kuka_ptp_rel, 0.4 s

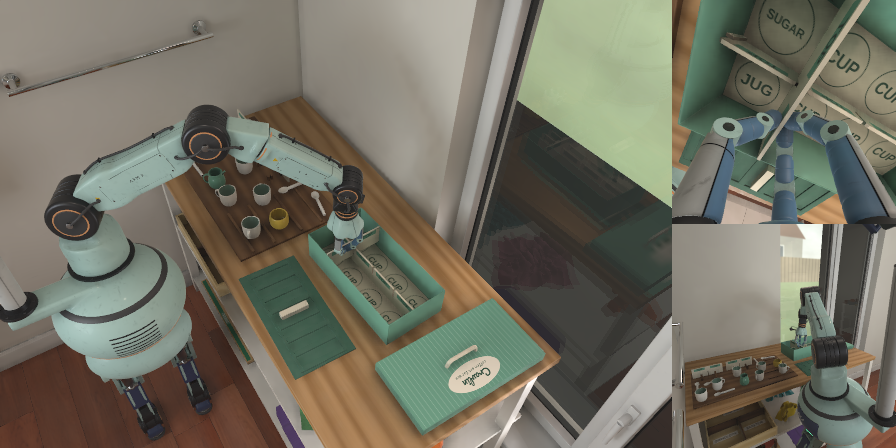R joints 116 59 68 13 58 53, -282 -579 91, 8 -1 -100, -100 -6 -8, 1, tips 0 -11 146, 6 4 146, -6 5 145. Torso joints 281. Base. Camera -1138 -50 1274, 58 -34 -73, -51 -86 0

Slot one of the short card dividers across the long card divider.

PTP_REL {A1 -0.29, A2 2.47, A3 0.06, A4 0.43, A5 -2.51, A6 -0.44}
GRIP(0.0)
